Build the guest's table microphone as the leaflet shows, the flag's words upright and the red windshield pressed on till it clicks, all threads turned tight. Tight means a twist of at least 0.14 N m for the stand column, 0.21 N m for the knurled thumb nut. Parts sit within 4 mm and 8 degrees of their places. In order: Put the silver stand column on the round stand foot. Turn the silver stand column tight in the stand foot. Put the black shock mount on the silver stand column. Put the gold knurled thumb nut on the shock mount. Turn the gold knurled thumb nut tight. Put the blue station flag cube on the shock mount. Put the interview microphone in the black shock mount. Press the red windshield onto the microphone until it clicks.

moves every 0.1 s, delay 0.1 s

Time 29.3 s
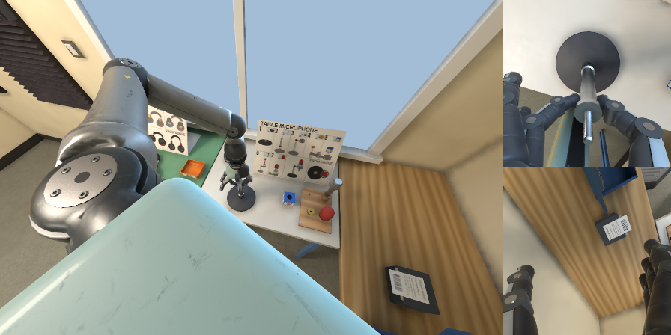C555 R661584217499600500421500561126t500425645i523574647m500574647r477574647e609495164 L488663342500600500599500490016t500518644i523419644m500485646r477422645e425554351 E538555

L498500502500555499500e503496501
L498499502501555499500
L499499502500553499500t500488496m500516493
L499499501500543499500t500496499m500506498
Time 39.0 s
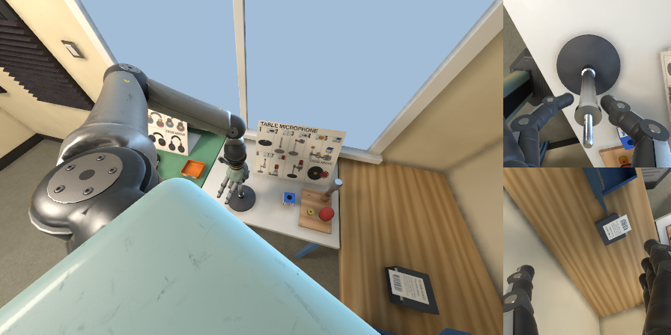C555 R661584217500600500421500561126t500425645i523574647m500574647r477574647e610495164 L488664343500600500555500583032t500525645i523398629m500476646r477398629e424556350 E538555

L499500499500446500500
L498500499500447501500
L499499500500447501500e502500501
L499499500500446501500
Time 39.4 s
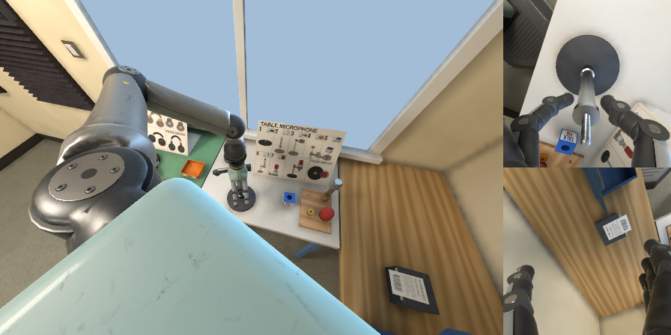C555 R661584217500600500421500561126t500425645i523574647m500574647r477574647e610495164 L488664343500600500477500597032t500525645i523398629m500476646r477398629e423558349 E538555

L500499500501446501500
L499500499500446501500
L500500499500446500500
L499500499500446500500e500500500
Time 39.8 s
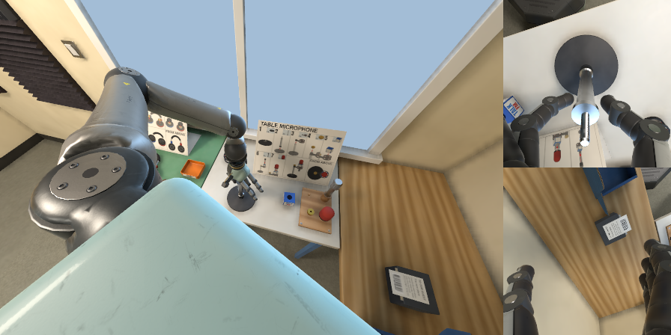C555 R661584217500600500421500561126t500425645i523574647m500574647r477574647e610495164 L488664343500600500413500549032t500525645i523398629m500476646r477398629e423558349 E538555

L499499499500446501500
L499499500501446501500
L499500499501446501500
L499499499500451500500t500498500m500502500
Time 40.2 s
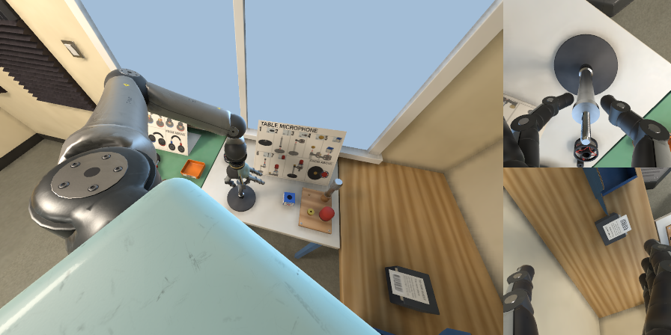C555 R661584217500600500421500561126t500425645i523574647m500574647r477574647e610495164 L488664343500600500405500470032t500525645i523398629m500476646r477398629e423559349 E538555

L499499499500461500500t500494500m500506500
L499500499500475500500t500491500m500509500e501498501
L499500499500488500500t500498500m500502500
L500499500t500495498i500503503m500508497r500503502
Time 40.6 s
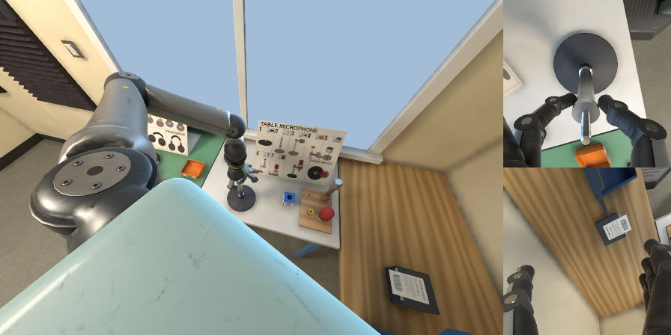C555 R661584217500600500421500561126t500425645i523574647m500574647r477574647e610495164 L488664342500600500437500422023t500521645i523398629m500481647r477398629e422560349 E538555

Lt500491496i500506505m500516493r500506505
Lt500489495i500506505m500519492r500506505
L499499499500504500500t500491496i500506505m500516493r500506505
L499499499500515499500t500489496i500506505m500517493r500506505
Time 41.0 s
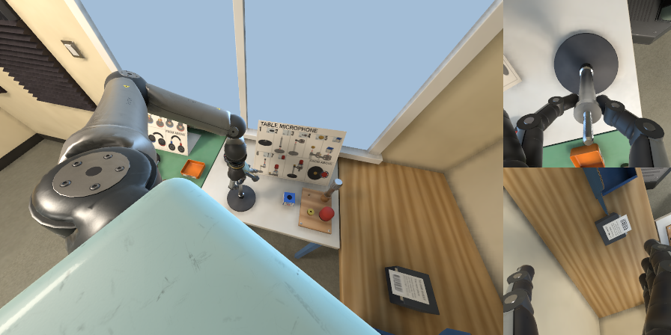C555 R661584217500600500421500561126t500425645i523574647m500574647r477574647e610495163 L488664343500600500440500420017t500518644i523402633m500484645r477402633e422560349 E538555

L499499499500528499500i500507505m500518493r500507505
L499499499500542500500t500489496i500507505r500507504
L499499499500551500500t500488496m500520492r500507504
L499499498500555499500t500487495i500504503m500523490r500507504e501497501
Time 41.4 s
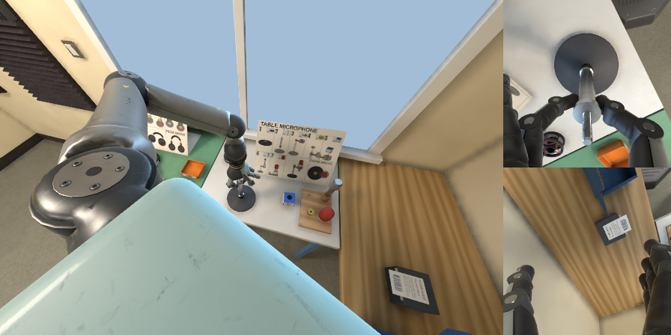C555 R661584217500600500421500561126t500425645i523574647m500574647r477574647e610495163 L488664343500600500413500450016t500517643i523410639m500483645r477410639e423560349 E538555

L498499498500555499500r500507504
L498499498500555500500i500501500r500507504
L498499498500555500500t500487495i500499499e502496502
L497499498499554500500
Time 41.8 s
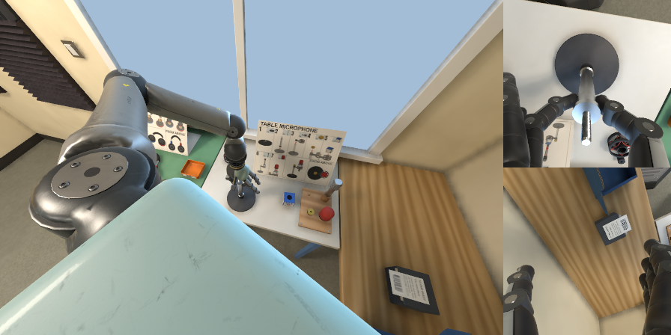C555 R661584217500600500421500561126t500425645i523574647m500574647r477574647e610495163 L488664343500600500405500531016t500517644i523413641m500483646r477418643e423559349 E538555

L497499498499556500500
L497499498500555500500
L497499498500554499500e502496501
L496499499500554499500
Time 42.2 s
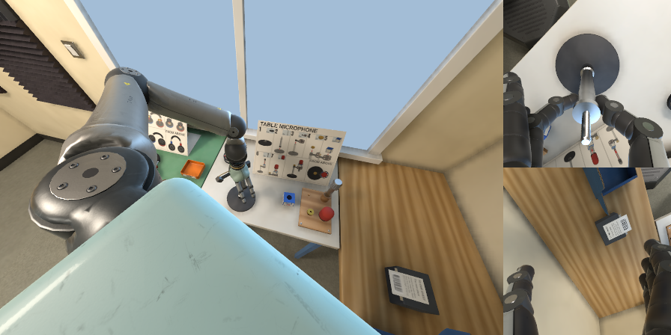C555 R661584217500600500421500561126t500425645i523574647m500574647r477574647e609495163 L489664343500600500459500591016t500517644i523416643m500483646r477421645e423558349 E538555

L496499499500554500500
L496499499500555500500e503496502
L496499500500554500500e503495502
L496499500500554500500e502495502
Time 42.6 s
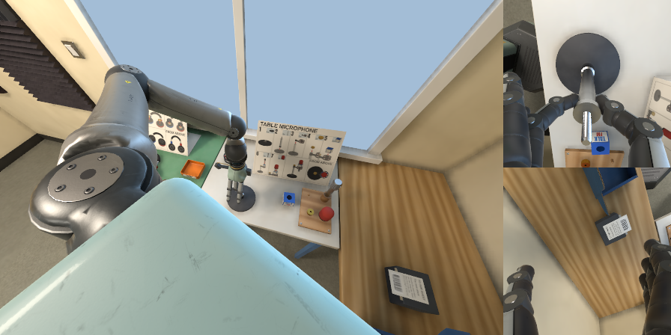C555 R661584217499600500421500561126t500425645i523574647m500574647r477574647e609495163 L489664342500600500539500592016t500517644i523416643m500484646r477421645e424556350 E538555

L496499500500554500500
L496499501500555499500
L496499501500556499500
L497499501500554500500e504495502
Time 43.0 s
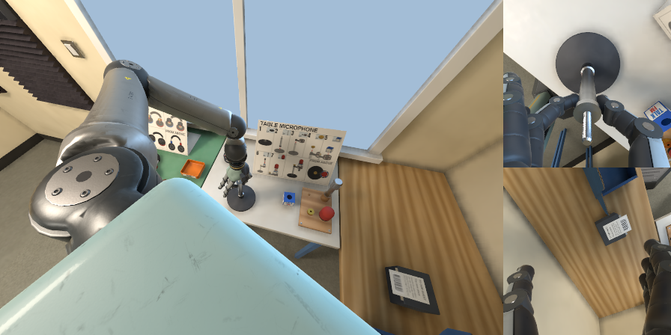C555 R661584217499600500421500561126t500425645i523574647m500574647r477574647e609495164 L488664342500600500594500533016t500518644i523416643m500484646r477421645e424555350 E538555

L498499501500554500500
L498500501500554499500
L498499501500555499500
L498499501500554499500e504496501
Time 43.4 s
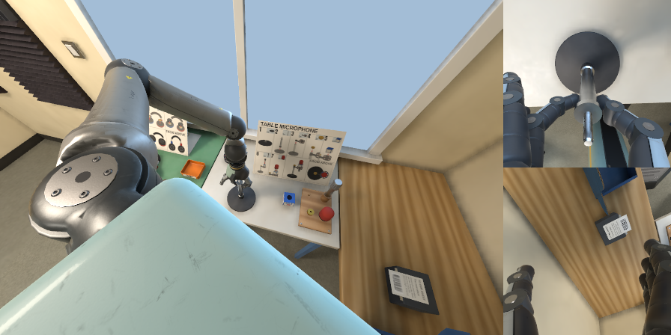C555 R661584217500600500421500561126t500425645i523574647m500574647r477574647e610495164 L488665342500600500588500453016t500518644i523416643m500485646r477421645e425554351 E538555

L499499501500551499500t500491497i500497498m500513495
L499499500500540499500t500498499i500499500m500502499
L499499500501526500500t500501500m500499500
L499499500501512500500
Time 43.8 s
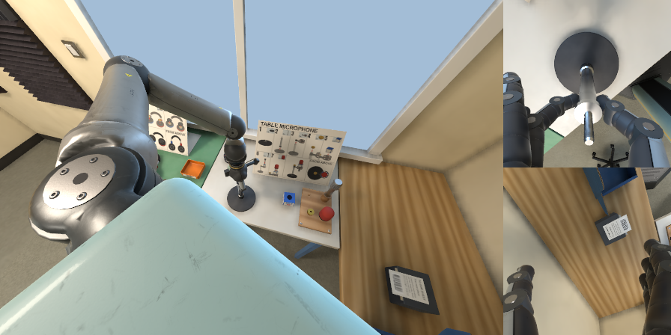C555 R661584217500600500421500561126t500425645i523574647m500574647r477574647e610495164 L488664342500600500535500406017t500519644i523416643m500484646r477421645e426553351 E538555

L499500500500503500500t500501500
Lt500501500i500501501m500499500
Lt500504500i500497498m500495500r500496498
L499499499t500505500m500494500
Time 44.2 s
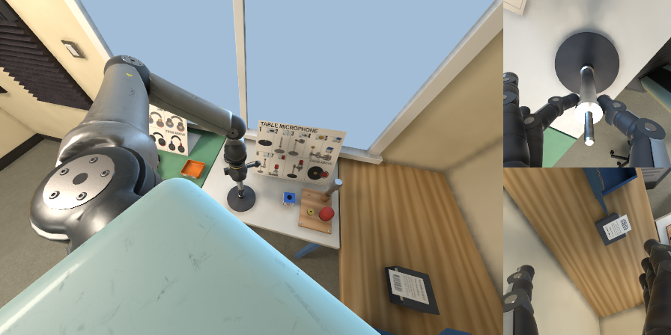C555 R661584217500600500421500561126t500425645i523574647m500574647r477574647e610495164 L488664343500600500524500403020t500521645i523415643m500483646r477421645e426553351 E538555

Lt500504500i500496498m500496500r500495497
L499499499500499500500t500502500i500494496r500488493
L499499499500494499500i500489492m500499500r500487491
L499499499500487499500i500492494r500487491
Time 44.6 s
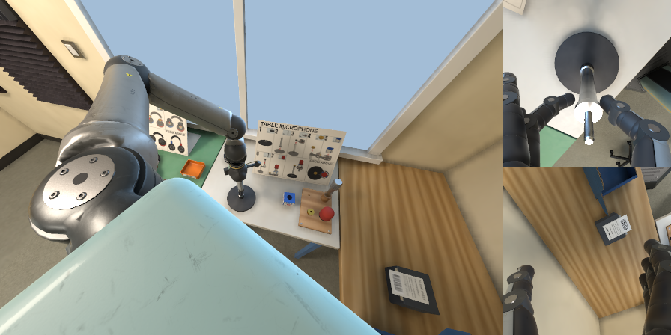C555 R661584217500600500421500561126t500425645i523574647m500574647r477574647e610495164 L488664343500600500525500403030t500525645i523413641m500478646r477414641e426552351 E538555

L498500499500480500500i500489491r500490492e502500500
L499500499500472500500i500491493r500493494
L500499499500460500500r500495496
L499499499500450501500i500497497
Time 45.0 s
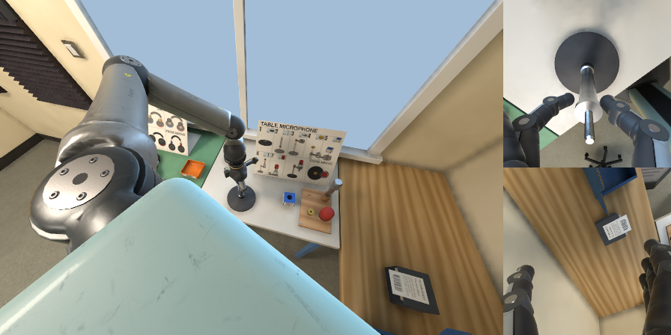C555 R661584217500600500421500561126t500425645i523574647m500574647r477574647e610495164 L488664342501600500552500415030t500525645i523401632m500477646r477400631e425553351 E538555

L499500499500447501500e501501501
L499500500500446501500
L500499500500446500500
L499499499500447500500
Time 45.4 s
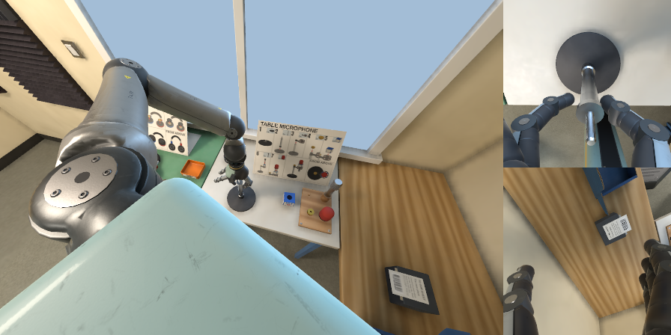C555 R661584217500600500421500561126t500425645i523574647m500574647r477574647e610495164 L488664342500600500597500477030t500525645i523398629m500477646r477397629e425554350 E538555

L498500499500447501500
L499500500500447501500e502501501
L500499500500447501500
L500499499500446500500
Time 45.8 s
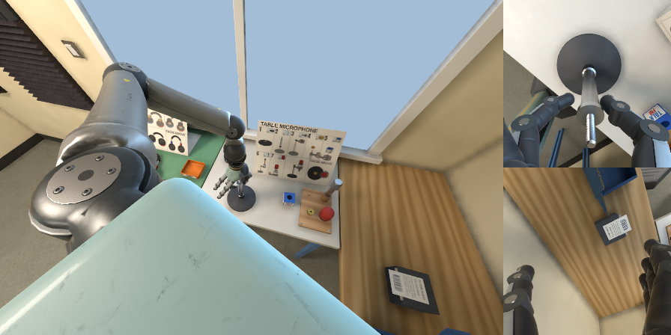C555 R661584217500600500421500561126t500425645i523574647m500574647r477574647e610495164 L488664342500600500584500555030t500525645i523398629m500477646r477397629e424556350 E538555

L499500499500446500500
L499499500500447501500e501500501
L499499500500446501500
L499499500500446500500
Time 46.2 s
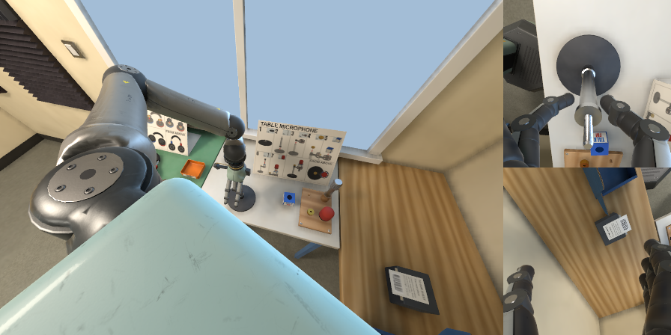C555 R661584217500600500421500561126t500425645i523574647m500574647r477574647e610495164 L488664342500600500518500598030t500525645i523398629m500477646r477397629e423557350 E538555

L499500499500447500500
L499500499500446501500
L499500499500447501500e503502501
L499499499500447500500
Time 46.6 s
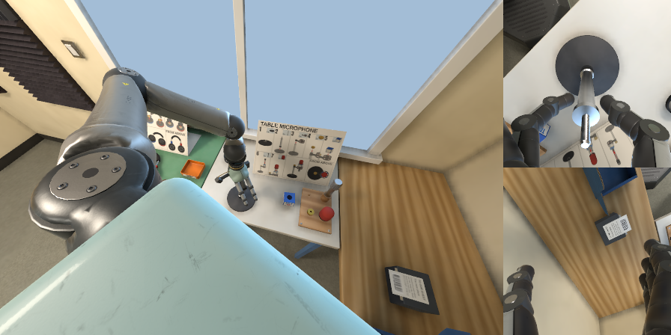C555 R661584217500600500421500561126t500425645i523574647m500574647r477574647e610495164 L488664342500600500440500580030t500525645i523398629m500477646r477397629e423558349 E538555

L500499499500447500500
L499500499499447501500e501500501
L499499500500447500500
L499499500500447500500
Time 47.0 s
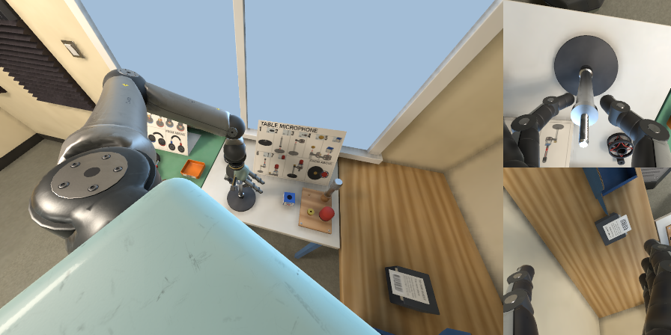C555 R661584217500600500421500561126t500425645i523574647m500574647r477574647e610495164 L488664342500600500401500511030t500525645i523398629m500477646r477397629e423559349 E538555

L499500499500447501500
L499500499500450501500t500498500m500501500
L499499499500460500500t500495500m500505500
L499499499500472500500t500491500m500508500e501500500
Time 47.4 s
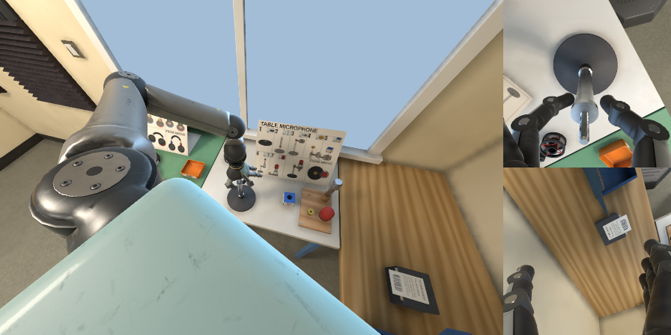C555 R661584217500600500421500561126t500425645i523574647m500574647r477574647e610495164 L488664342500600500422500437030t500525645i523398629m500477646r477397629e422560348 E538555

L500499500500487500500t500499500m500502500
L500500500500496500500t500492497i500502502m500514495r500502502
L499500499t500483492i500504504m500529486r500505504
Lt500473485i500506505m500540474r500507506
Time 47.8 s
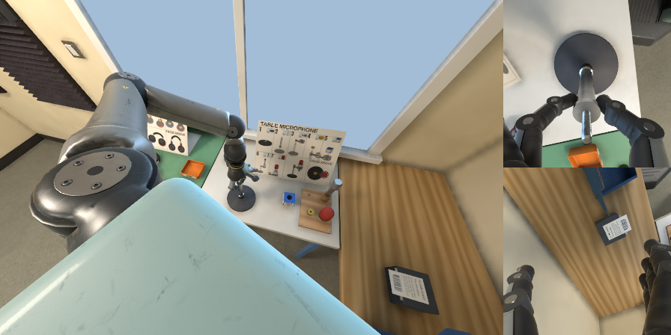C555 R661584217500600500421500561126t500425645i523574647m500574647r477574647e610495164 L488664343500600500441500419020t500519644i523398629m500482646r477398629e422561348 E538555

L498499498500504500500i500506505m500539475r500506505
L498498498500514500500t500473486i500506505m500541474r500506505
L499498498500526500500i500507505r500506505
L499498498500539499500i500507505r500506504
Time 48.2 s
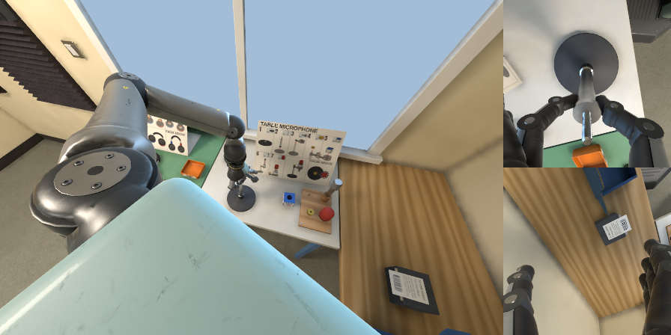C555 R661584217500600500421500561126t500425645i523574647m500574647r477574647e610495163 L488665342500600500434500425015t500516643i523404635m500484645r477405636e422561348 E538555

L499498498500549499500i500507504e502494502
L498498498500553500500i500507504r500503502
L498498498500555500500i500507504m500542473r500505503
L498499497500554500500i500507504
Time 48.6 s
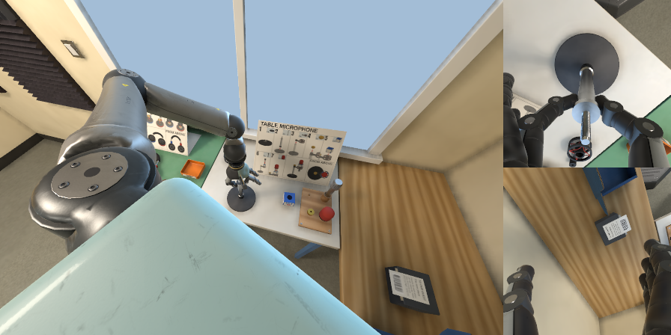C555 R661584217500600500421500561126t500425645i523574647m500574647r477574647e610495163 L488664343501600501402501482015t500516643i523413641m500484645r477411640e422559348 E538555

L498499497500554500500
L497498497500554500500e503495502
L497498497500554500500r500502501
L497499497500553500500
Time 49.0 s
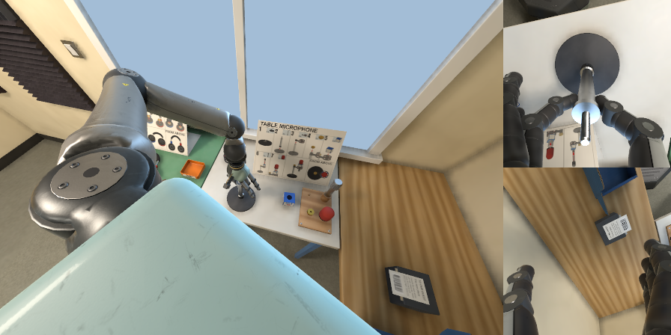C555 R661584217500600500421500561126t500425645i523574647m500574647r477574647e609495163 L488664343501600501419501559015t500516643i523419644m500484645r477415642e422558349 E538555

L496499497500554500500
L496499497500554500500i500501500r500502501
L495499498500554500500e504494502
L495499498500553500500e504494502
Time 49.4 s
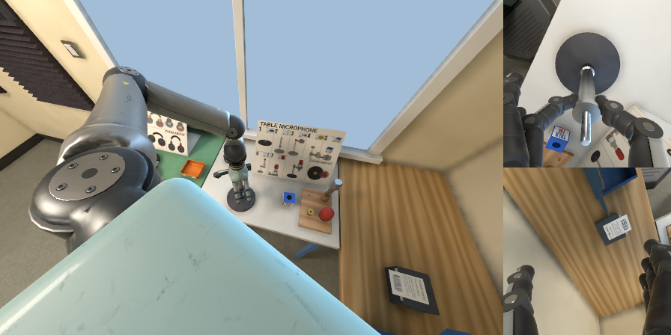C555 R661584217500600500421500561126t500425645i523574647m500574647r477574647e609495163 L489664342501600500486500599015t500516643i523420645m500484645r477417643e423558349 E538555

L495499498500553500500i500502500m500541473r500502501
L495499499500554500500
L495499499501554500500
L495499500501553500500
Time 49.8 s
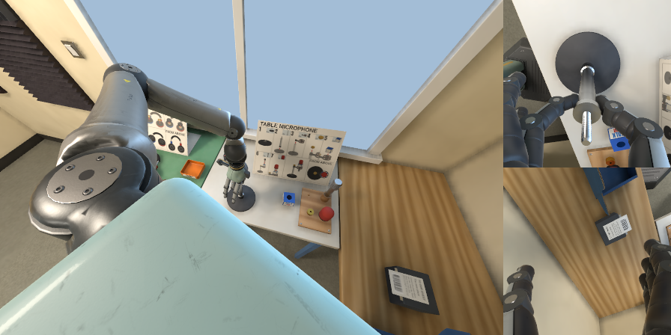C555 R661584217499600500421500561126t500425645i523574647m500574647r477574647e609495163 L489665342501600500561500579015t500517643i523423645m500484645r477419644e424556350 E538555

L495499500500554500500e502494502
L496499500500554500500e502495502
L496499501500551500500e502495502
L496499501500540499500
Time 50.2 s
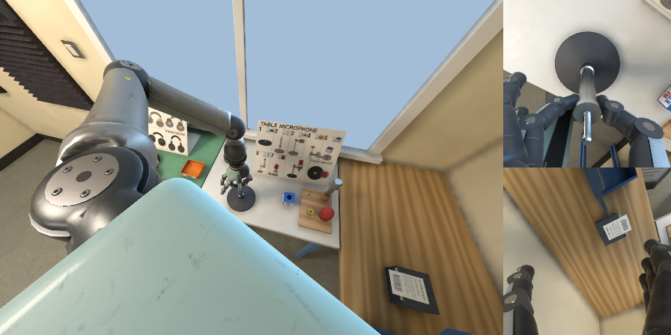C555 R661584217499600500421500561126t500425645i523574647m500574647r477574647e609495164 L488664342500600500599500511014t500517643i523423645m500485645r477419644e425555350 E538555

L497499501500529499500
L497499501501518500500
L497499501501512500500
L497499501500510500500
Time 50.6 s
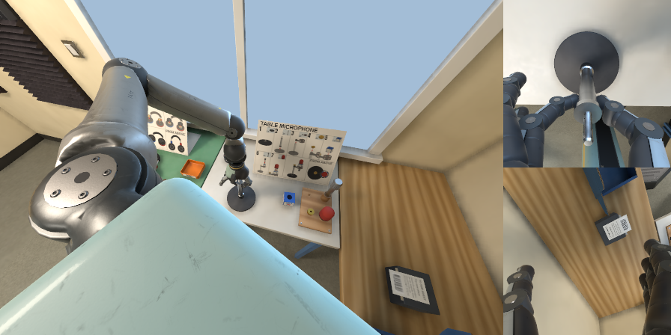C555 R661584217500600500421500561126t500425645i523574647m500574647r477574647e609495164 L488664342501600500594499466015t500517643i523423645m500485645r477419644e425554351 E538555

L497499501500509500500
L497499501500507500500
L497499501500505500500
L498499501500504500500
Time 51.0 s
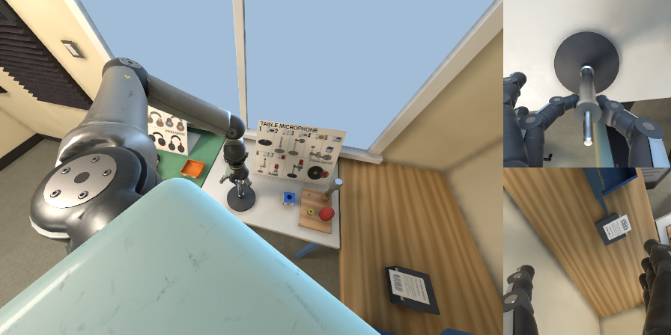C555 R661584217500600500421500561126t500425645i523574647m500574647r477574647e609495164 L488664342501600500589499455015t500517643i523423645m500485645r477419644e425553351 E538555

L498499501501504500500
L498499501501504500500
L498499501500504500500
L498499501500504500500
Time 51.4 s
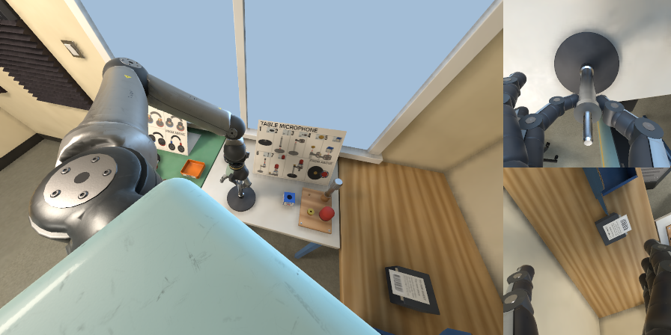C555 R661584217500600500421500561126t500425645i523574647m500574647r477574647e609495164 L488664342501600500587500451015t500517643i523423645m500485645r477419644e425553351 E538555

L498499501500504500500
L498499500500504500500
L498499501501504500500
L498499501501504500500
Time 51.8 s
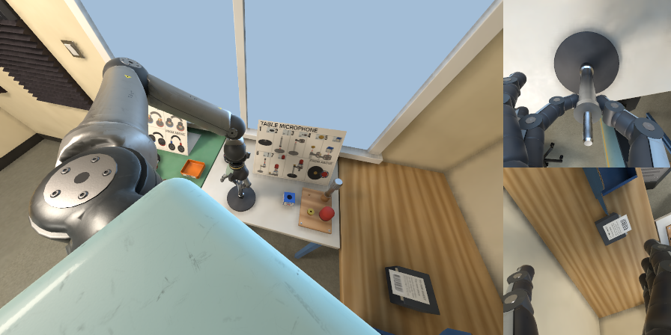C555 R661584217500600500421500561126t500425645i523574647m500574647r477574647e609495164 L488664342500600499585499447015t500517643i523423645m500485645r477419644e425553351 E538555

L498499500500504500500
L498499501500504500500
L498499501500504500500
L498499500500504500500
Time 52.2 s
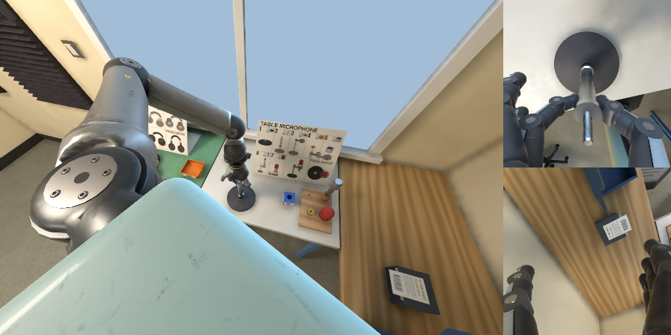C555 R661584217500600500421500561126t500425645i523574647m500574647r477574647e609495164 L488664342500600500582500443015t500517643i523423645m500485645r477419644e425553351 E538555

L498499500500504500500
L498499500500504500500
L498499500501505500500
L498499500501507500500
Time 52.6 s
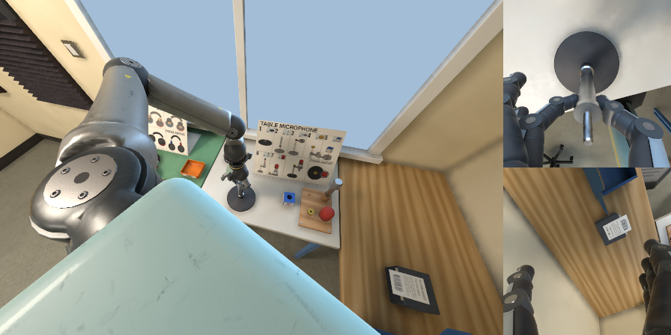C555 R661584217500600500421500561126t500425645i523574647m500574647r477574647e609495164 L488664342500600499579500439015t500517643i523423645m500485645r477419644e425553351 E538555

L499499499499498500500
hold
L499499500500499500500
hold
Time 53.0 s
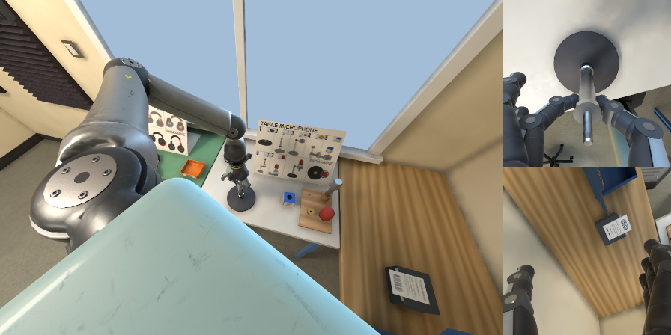C555 R661584217500600500421500561126t500425645i523574647m500574647r477574647e609495164 L488664342500600499580499440015t500517643i523423645m500485645r477419644e425554351 E538555

hold
Lt500478490m500532483r500501500
Lt500491500i500500501m500519494r500502501
Lt500520508i500502501m500485506r500504501
L499500499t500549505i500503502m500454505r500505502
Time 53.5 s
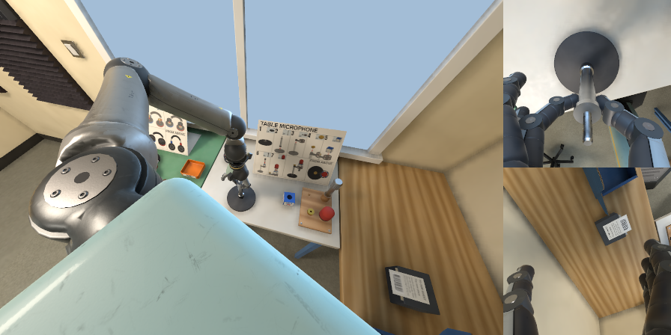C555 R661584217500600500421500561126t500425645i523574647m500574647r477574647e610495164 L488664342500600499579500439016t500517644i523423645m500484646r477420645e426553351 E538555

Lt500549502m500446501r500505502
Lt500541495i500502501m500466498
Lt500523493m500478494
Lt500513495
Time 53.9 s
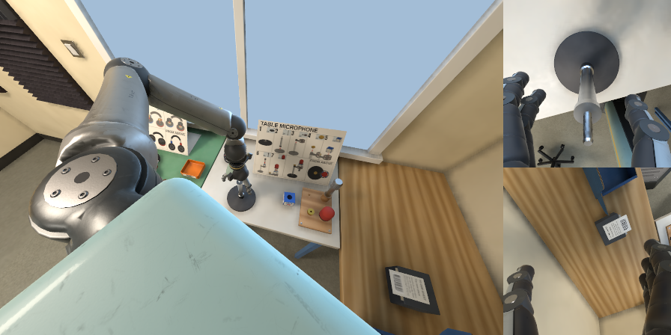C555 R661584217500600500421500561126t500425645i523574647m500574647r477574647e610495164 L488664342500600499579500439108t500563650i523425647m500437650r477425647e426554351 E538555

hold
L499495500t500501499i500503500m500501499r500503500
L499487500t500495499i500506500m500507500r500507500
L499476500t500492500i500509500m500510500r500509500
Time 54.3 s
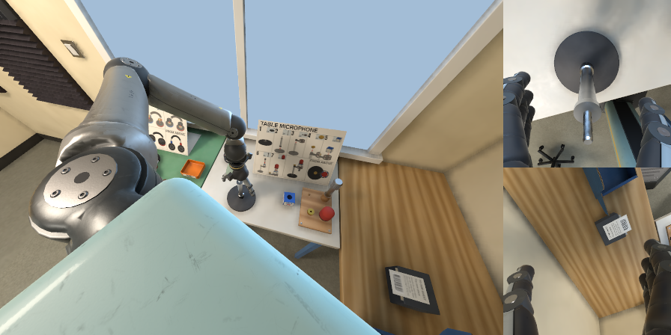C555 R661584217500600500421500561126t500425645i523574647m500574647r477574647e610495164 L488663342500600499579500439126t500574646i523427647m500427647r477427647e425553351 E538555

L499464500t500490499i500510499m500510499r500510499
L497467508500498500500t500491499i500510499m500509499r500510499
L492487523500492500500t500493500i500504500m500504500r500503500
L488505535500485500500t500496500i500503500m500502500r500503500
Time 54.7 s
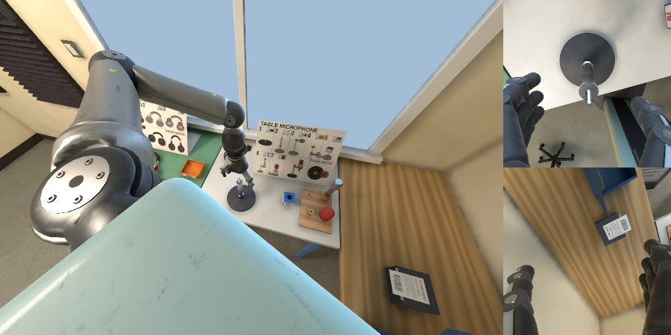C555 R661584217500600500421500561126t500425645i523574647m500574647r477574647e610495164 L488651344500600500580500440105t500563645i523440647m500441646r477440647e421549349 E538555

L488514540500478500500t500498502i500505501m500505501r500504501
L487518541500474500500t500504499i500501500m500501500r500501500e501504501
L486522544500472500500t500500499i500501500r500501500e505503503
L486524546501473500500t500498500i500501500m500501500
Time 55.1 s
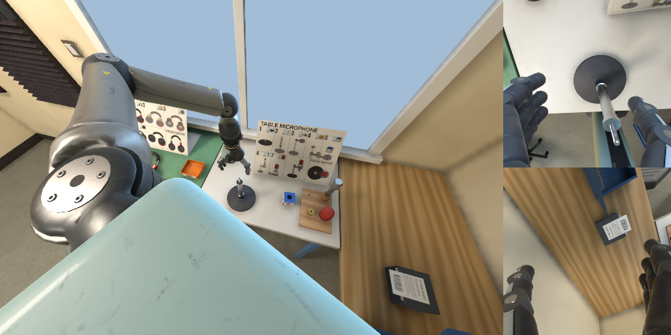C555 R661584217500600500421500561126t500425645i523574647m500574647r477574647e610495164 L483656360501600499594499467099t500561646i523444647m500444647r477443647e418550347 E538555

L484526549501473501500t500485501i500508501m500507501r500507501
L484527549501473501500t500498500i500499500m500499500r500500499
L484526549501473500500r500499500
L484525548501474500500i500496499
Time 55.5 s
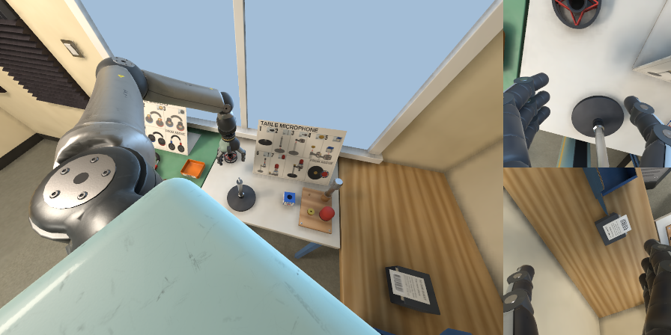C555 R661583217500600500421500561126t500425645i523574647m500574647r477574647e610495164 L477667381500600499600500508089t500554646i523447647m500447647r477446647e424553350 E538555

L486523545501476500500r500498500
L488520538502480500500
L490515529502484501500
L493509519501490501500
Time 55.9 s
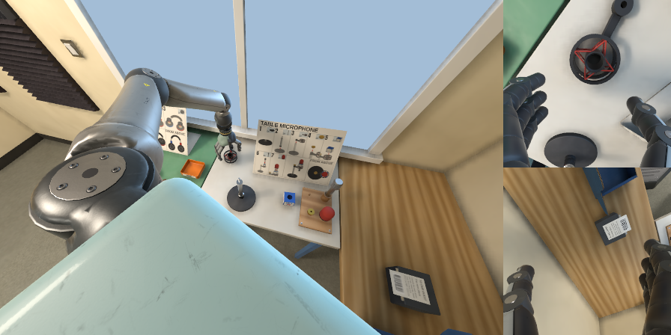C555 R661583217500600500421500561126t500425645i523574647m500574647r477574647e609494163 L471678401501600499590500543098t500558645i523443647m500443647r477443647e434561352 E538555

L498503508501496500500
hold
L499498499
hold
